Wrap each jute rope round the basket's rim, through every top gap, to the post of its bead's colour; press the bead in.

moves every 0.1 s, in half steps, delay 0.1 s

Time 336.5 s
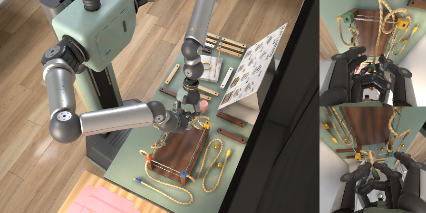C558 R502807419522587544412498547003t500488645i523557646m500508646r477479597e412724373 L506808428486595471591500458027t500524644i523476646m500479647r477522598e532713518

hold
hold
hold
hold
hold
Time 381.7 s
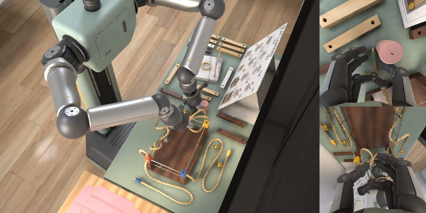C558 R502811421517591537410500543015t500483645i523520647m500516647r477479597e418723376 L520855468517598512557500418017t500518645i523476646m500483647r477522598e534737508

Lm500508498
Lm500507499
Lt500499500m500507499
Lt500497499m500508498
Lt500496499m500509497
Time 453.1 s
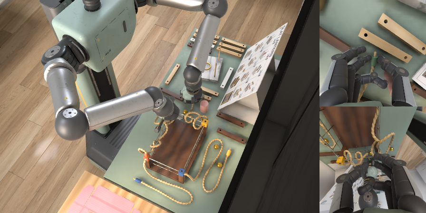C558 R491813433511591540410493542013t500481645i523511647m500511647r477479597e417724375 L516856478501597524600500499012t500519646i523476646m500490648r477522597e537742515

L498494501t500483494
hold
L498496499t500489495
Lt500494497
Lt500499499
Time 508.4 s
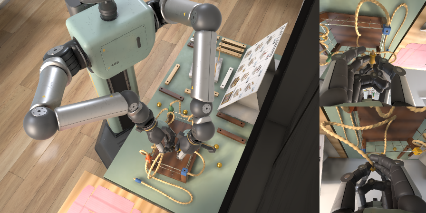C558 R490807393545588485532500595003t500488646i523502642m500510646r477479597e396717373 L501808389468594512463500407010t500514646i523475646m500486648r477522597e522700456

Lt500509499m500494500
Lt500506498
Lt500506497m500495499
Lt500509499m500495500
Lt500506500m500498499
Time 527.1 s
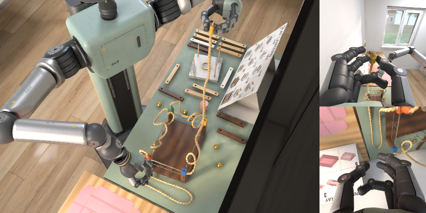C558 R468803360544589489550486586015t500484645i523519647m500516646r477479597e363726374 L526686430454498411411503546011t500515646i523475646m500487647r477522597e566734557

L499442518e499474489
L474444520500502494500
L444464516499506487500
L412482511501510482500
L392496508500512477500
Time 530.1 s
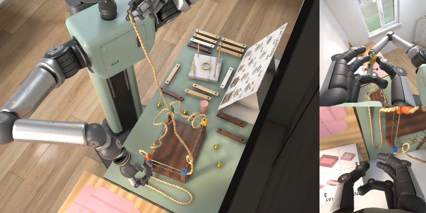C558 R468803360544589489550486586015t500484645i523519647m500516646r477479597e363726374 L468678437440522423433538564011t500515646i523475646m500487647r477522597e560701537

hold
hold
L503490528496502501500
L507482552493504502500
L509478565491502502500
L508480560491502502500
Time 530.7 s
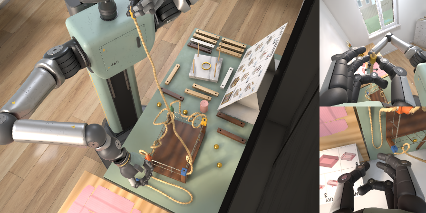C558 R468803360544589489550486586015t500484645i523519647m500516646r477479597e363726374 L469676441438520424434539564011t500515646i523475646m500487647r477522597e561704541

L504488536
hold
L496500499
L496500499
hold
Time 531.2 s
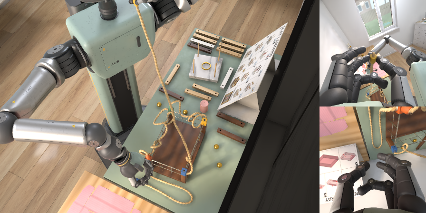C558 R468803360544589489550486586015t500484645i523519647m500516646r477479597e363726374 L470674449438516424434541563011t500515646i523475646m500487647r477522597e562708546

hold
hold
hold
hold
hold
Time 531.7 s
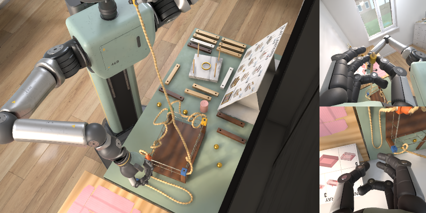C558 R468803360544589489550486586015t500484645i523519647m500516646r477479597e363726374 L470673449437516424434541563011t500515646i523475646m500487647r477522597e562708546

hold
hold
hold
hold
hold
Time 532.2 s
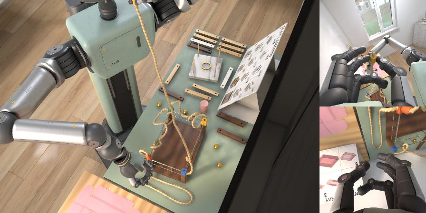C558 R468803360544589489550486586015t500484645i523519647m500516646r477479597e363726374 L470673449437516424434541563011t500515646i523475646m500487647r477522597e562708546

hold
L511546466519488507500e498494491
L524596428538476514500e498484477
L530616413545470517500e500478463
L535616416547466517500e498474454
L540618422553464519500e495470445
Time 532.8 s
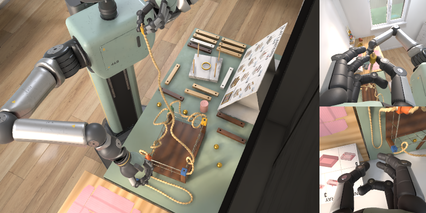C558 R468803360544589489550486586015t500484645i523519647m500516646r477479597e363726374 L476694434449532420420517558011t500515646i523475646m500487647r477522597e562706541

L542618431555462519500e492468438
L547620436559460520500e492470429
L549624441561458521500e491474421
L546628446565456522500e488476414
L542628453565456522500e486484407
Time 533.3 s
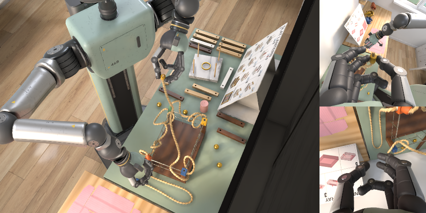C558 R468803360544589489550486586015t500484645i523519647m500516646r477479597e363726374 L489728416467566432406476523011t500515646i523475646m500487647r477522597e560698524

L536634460566454522500e488496399
R499498504 L532638465568454525500e488510393
R500496506 L529638469568454525500
R505496514498500501500 L529634471566454522500
R510492530495500503500 L524628473565456522500
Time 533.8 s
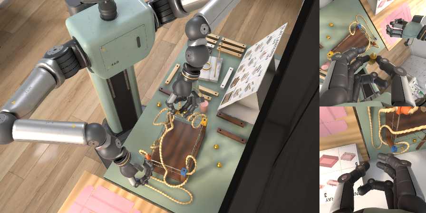C558 R468803360544589488550486586015t500484645i523519647m500516646r477479597e363726374 L498766406470591471417460461011t500515646i523475646m500487647r477522597e557699497

R516486548495500503500e530476498 L521624477564456524500
R523482568493500504500 L517612478560458523500
R530478587490500508500 L512606480559460520500
R533476598488500507500 L509604482561460521500
R533478592488500507500 L509594482555462519500
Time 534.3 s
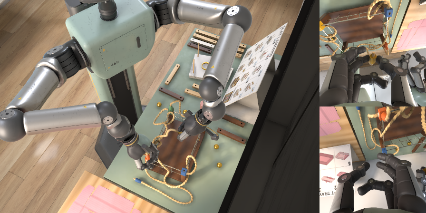C558 R474799377540590482550495586015t500484645i523519647m500516646r477479597e373719373 L503798400454588512449485415011t500515646i523475646m500487647r477522597e551715469

R521486558e564464509 L505556489532476513500
R506494522
R496496507500500500500 L499496504
hold
hold
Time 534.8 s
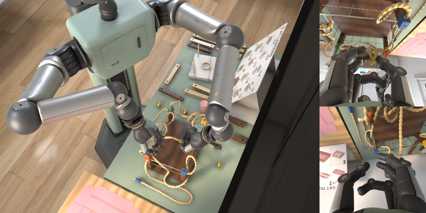C558 R477797387538590478551500586015t500484645i523519647m500516646r477479597e385712375 L503808398445581522462500407011t500515646i523475646m500487647r477522597e544726457

hold
R504500501 L504500501
R504500501 L503500503500500500500
hold
L501498504
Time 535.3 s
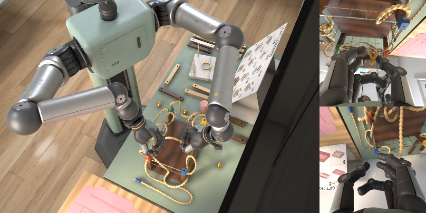C558 R478797386538590478551500586015t500484645i523519647m500516646r477479597e386712375 L504808398445581522462500407011t500515646i523475646m500487647r477522597e544726457

hold
hold
R493504479502500499500 L499442496472514482500
R483510458505500497500 L497386487442530463500
R476510450507500496500 L495358486429536456500
R476508452505500495500 L495364488431536458500
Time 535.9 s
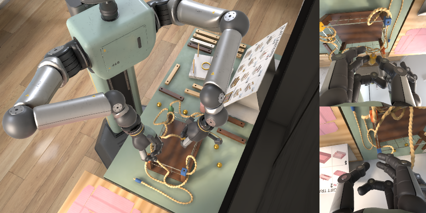C558 R476799380539590480550497586015t500484645i523519647m500516646r477479597e381715374 L505793395462593504448483416011t500515646i523475646m500487647r477522597e547716465

R481510449505500495500 L498368485430536460500e502414582
R481512447507500496500 L502368484431534458500
R483512450507500496500 L504372487433534459500
R482510453505500497500 L504372485432534461500
R486508461505500497500 L511374482438528462500
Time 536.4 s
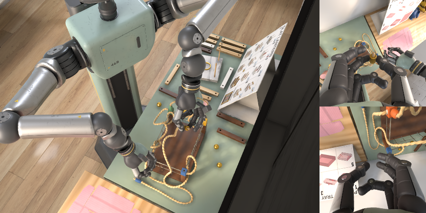C558 R470802365543589487550489586015t500484645i523519647m500516646r477479597e366724374 L505754389493584446413468462011t500515646i523475646m500487647r477522597e550692492

R490506470 L518374480445522466500e504478561
R493502481502500499500 L527380476454514471500e503484551
R496500491501500498500 L534382474459508476500e502490538
L539382471463506477500e501492527
R499498502 L542386474466504480500e500494521
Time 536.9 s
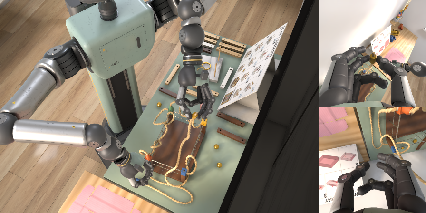C558 R468803360544589489550486586015t500484645i523519647m500516646r477479597e363727374 L512724381502557418403481485011t500515646i523475646m500487647r477522597e550688503

L550394478471500486500
L558404487477498492500
L568414496482498499500
L576426504486498506500
L581438516491496510500
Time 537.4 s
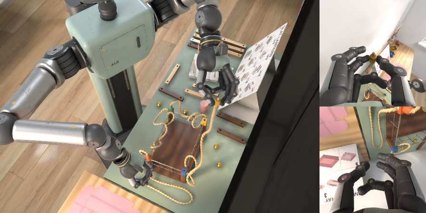C558 R468803360544589489550486586015t500484645i523519647m500516646r477479597e363726374 L528698376506537407402486488011t500515646i523475646m500487647r477522597e552688509

L577446529492496512500
L560460554489500509500
L543474576486502506500e531540575
L536480587484502506500e530546581
L536480589484502506500e528554578
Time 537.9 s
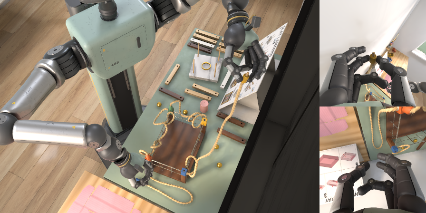C558 R468803360544589489550486586015t500484645i523519647m500516646r477479597e363727374 L544686389504528404403476489011t500515646i523475646m500487647r477522597e558695523

L536480587484502506500e523558575
L533482577484504504500
L518488547
hold
L496498501500500500500
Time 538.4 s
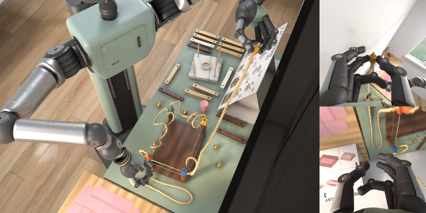C558 R468803360544589488550486586015t500484645i523519647m500516646r477479597e363727374 L553682407501517401404472494011t500515646i523475646m500487647r477522597e564709541

hold
L498498501
hold
R498496506 L497496503
R496496505 L495496503
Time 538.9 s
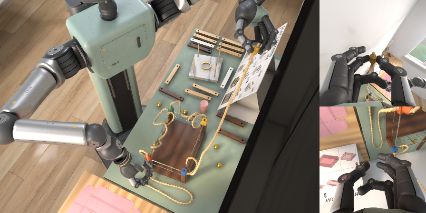C558 R468803360544589489550486586015t500484645i523519647m500516646r477479597e363727374 L552682406501517401404472494011t500515646i523475646m500487647r477522597e564709541

L495496503
hold
hold
hold
hold
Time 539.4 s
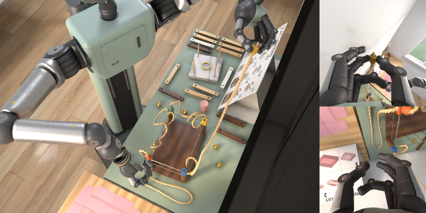C558 R468803360544589489550486586015t500484645i523519647m500516646r477479597e363726374 L552682406501517401404472494011t500515646i523475646m500487647r477522597e564709541

hold
hold
hold
hold
hold
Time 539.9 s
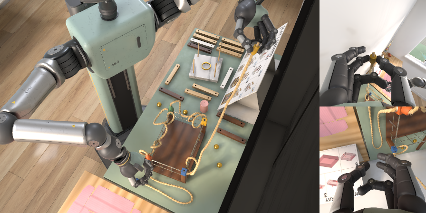C558 R468803360544589489550486586015t500484645i523519647m500516646r477479597e363726374 L552682406501517401404472494011t500515646i523475646m500487647r477522597e564709541

hold
hold
hold
hold
hold
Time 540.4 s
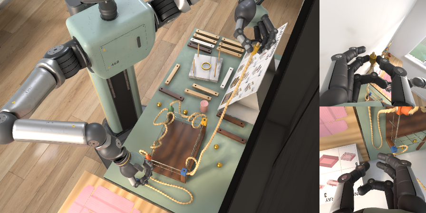C558 R468803360544589489550486586015t500484645i523519647m500516646r477479597e363726374 L552682406501517401404472494011t500515646i523475646m500487647r477522597e564709541

hold
hold
hold
L512496526496502501500
L526496549491506504500
L534496559489508503500
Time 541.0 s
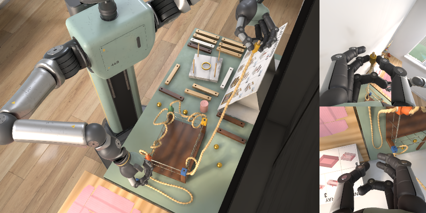C558 R468803360544589489550486586015t500484645i523519647m500516646r477479597e363726374 L554682409500515401404471496011t500515646i523475646m500487647r477522597e564711543

L532494558489508503500
L530494556489506503500
L529496552489506503500
L529496552489508503500
L527494551489508503500
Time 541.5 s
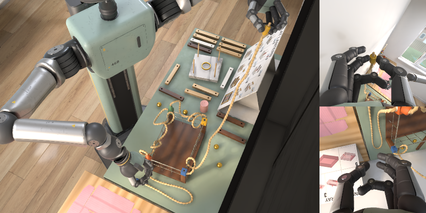C558 R468803360544589489550486586015t500484645i523519647m500516646r477479597e363727374 L563681424493504400406468505011t500515646i523475646m500487647r477522597e565725554

L516496533
hold
hold
hold
hold
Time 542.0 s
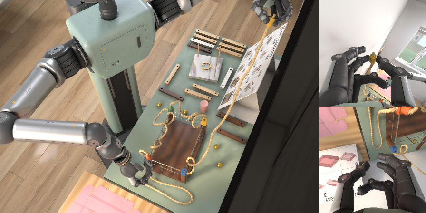C558 R468803360544589489550486586015t500484645i523519647m500516646r477479597e363727374 L566680429490500400406467509011t500515646i523475646m500487647r477522597e565731558

hold
L496498501498500499500
hold
hold
hold
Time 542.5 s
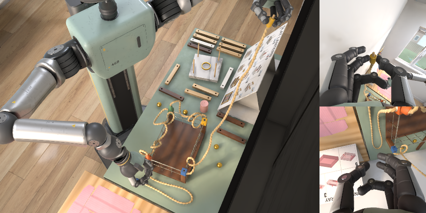C558 R468803360544589489550486586015t500484645i523519647m500516646r477479597e363727374 L566680429490500400406467509011t500515646i523475646m500487647r477522597e565731558

hold
hold
hold
hold
hold
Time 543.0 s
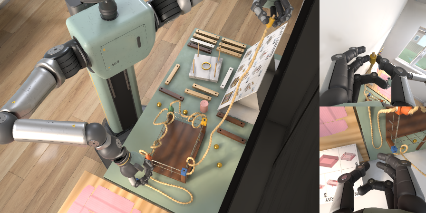C558 R468803360544589489550486586015t500484645i523519647m500516646r477479597e363727374 L566680429490500400406467509011t500515646i523475646m500487647r477522597e565731558

hold
L482500543491514489500
L465502582481530478500
L462502601478536475500
L459502603478536475500
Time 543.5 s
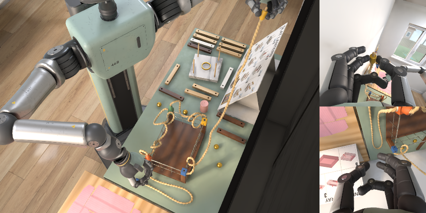C558 R468803360544589489550486586015t500484645i523519647m500516646r477479597e363727374 L561681440476493403406478525011t500515646i523475646m500487647r477522597e563738563

L458506598478536475500
L456508594478536473500e481552524
L456514592481532472500e485550517
L457522596481530470500
L456532598483526470500
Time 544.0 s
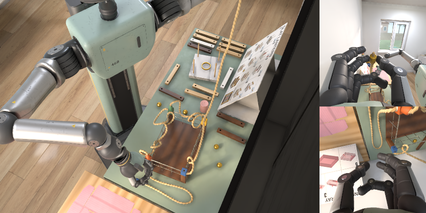C558 R468803360544589489550486586015t500484645i523519647m500516646r477479597e363727374 L550683466446484417416507554011t500515646i523475646m500487647r477522597e558754572

L456540598486522469500
L455544597486520469500
L455546596486520467500e457530536
L458548594488518468500e449520544
L461550591488516470500e442518546
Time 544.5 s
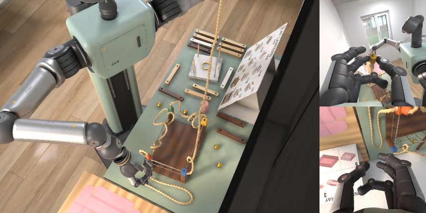C558 R468803360544589489550486586015t500484645i523519647m500516646r477479597e363726374 L540695492428491431433537565011t500515646i523475646m500487647r477522597e548766580

L463556589489512472500e436524545
L468560585490508475500e433526542
L471566581490502476500e423526537
L476568579492498477500
L479570575491496479500
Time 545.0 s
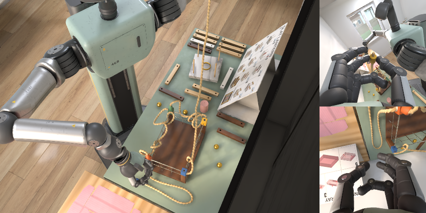C558 R468803360544589489550486586015t500484645i523519647m500516646r477479597e363726374 L532712515424502435448557563011t500515646i523475646m500487647r477522597e529774592

L481566569493498481500e451556497
L488542544497498489500e482540491
L496514513500500494500
hold
hold
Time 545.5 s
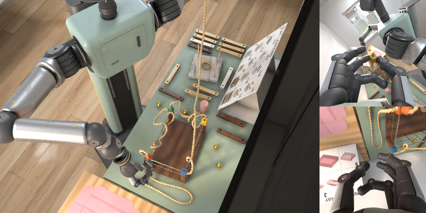C558 R468803360544589489550486586015t500484645i523519647m500516646r477479597e363726374 L529723527426508433453566559011t500515646i523475646m500487647r477522597e518783593

hold
hold
L497498503
L497498503
hold
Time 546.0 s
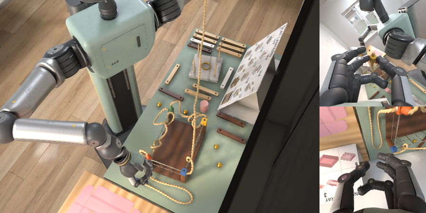C558 R468803360544589489550486586015t500484645i523519647m500516646r477479597e363726374 L529723527426508433454566559011t500515646i523475646m500487647r477522597e519784593

hold
hold
hold
hold
hold
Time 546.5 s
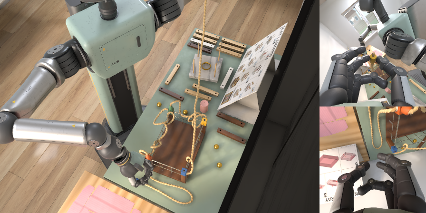C558 R468803360544589489550486586015t500484645i523519647m500516646r477479597e363726374 L529723527426508433453566559011t500515646i523475646m500487647r477522597e519784593

hold
L470472473504498499500
L442446447509494496500
L427436434514494495500
L427436432513494497500e496402530
L431438433511494497500
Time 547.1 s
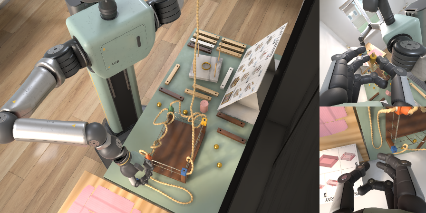C558 R468803360544589489550486586015t500484645i523519647m500516646r477479597e363726374 L517712516428515432453562563011t500515646i523475646m500487647r477522597e517770599

L435438434511494497500
L437442435511494499500
L440448432513496499500
L451464422516500502500
L466484414517502507500
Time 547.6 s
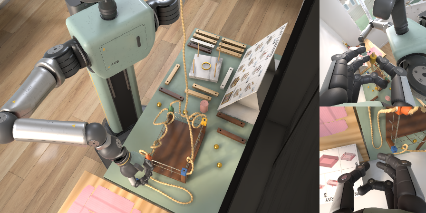C558 R468803360544589488550486586015t500484645i523519647m500516646r477479597e363726374 L501698497432526432452555569011t500515646i523475646m500487647r477522597e525748599

L482508406520506510500e574440450
L495526405523510513500
L501532419522508512500
L504532439520502510500
L503530453519498507500
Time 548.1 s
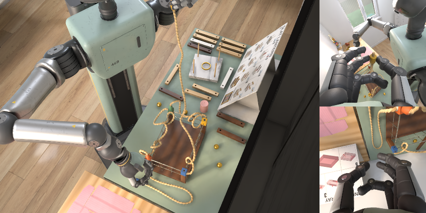C558 R468803360544589489550486586015t500484645i523519647m500516646r477479597e363726374 L498703473425532443453535581011t500515646i523475646m500487647r477522597e545732585

L501528457517498507500
L502530455517498507500
L504536454521494506500
L504544454527490507500
L502546455528488505500
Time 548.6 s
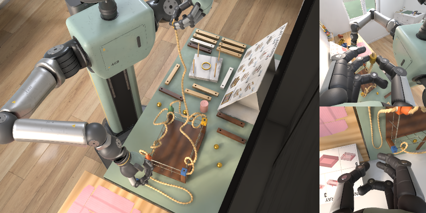C558 R468803360544589488550486586015t500484645i523519647m500516646r477479597e363726374 L499712460424538447449516585011t500515646i523475646m500487647r477522597e553727574

L501556451534484505500
L505576437546474506500
L506596425558464508500
L508604419564460507500
L506586433555468505500
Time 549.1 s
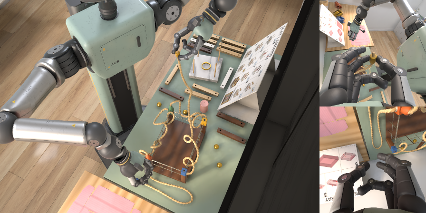C558 R468803360544589488550486586015t500484645i523519647m500516646r477479597e363726374 L501736441435558452429474565011t500515646i523475646m500487647r477522597e547696559

L501546465529482502500
L500512494
hold
hold
hold
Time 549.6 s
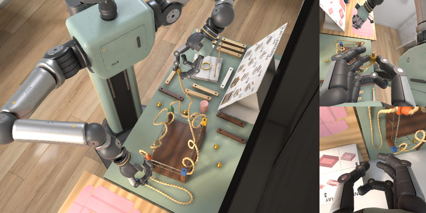C558 R468803360544589488550486586015t500484645i523519647m500516646r477479597e363726374 L501742437438564455424466556011t500515646i523475646m500487647r477522597e546690552

hold
R499502498 L503500497
R499502498
L501498502
hold
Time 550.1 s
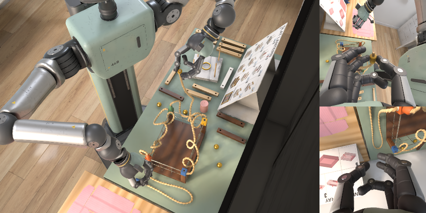C558 R468803360544589489550486586015t500484645i523519647m500516646r477479597e363727374 L502743436438564455424466555011t500515646i523475646m500487647r477522597e546690552

hold
hold
hold
hold
hold
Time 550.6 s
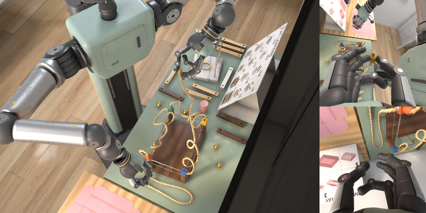C558 R468803360544589489550486586015t500484645i523519647m500516646r477479597e363727374 L502742436438564455424466555011t500515646i523475646m500487647r477522597e546690552

hold
hold
hold
L503536482525476499500
L506572464548454499500e481448424
L506586454559444497500e500462401
